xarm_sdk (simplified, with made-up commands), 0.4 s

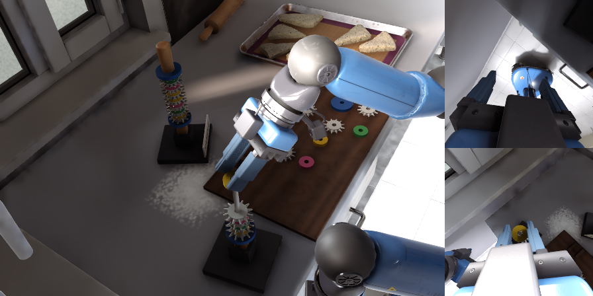R 658 103 267, 56 36 -74, 53 -85 0, 35. L 488 257 82, 0 0 -100, 0 -100 0, 94. Base. Camera 550 561 818, 17 -67 -72, -98 -14 -10
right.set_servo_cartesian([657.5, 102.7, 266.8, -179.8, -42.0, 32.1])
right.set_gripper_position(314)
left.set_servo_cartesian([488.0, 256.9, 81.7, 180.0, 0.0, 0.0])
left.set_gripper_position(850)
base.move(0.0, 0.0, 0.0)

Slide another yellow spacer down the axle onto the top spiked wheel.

right.set_servo_cartesian([657.4, 103.2, 258.9, -179.8, -42.1, 32.1])
right.set_gripper_position(224)
left.set_servo_cartesian([487.9, 256.7, 81.8, 180.0, 0.0, 0.0])
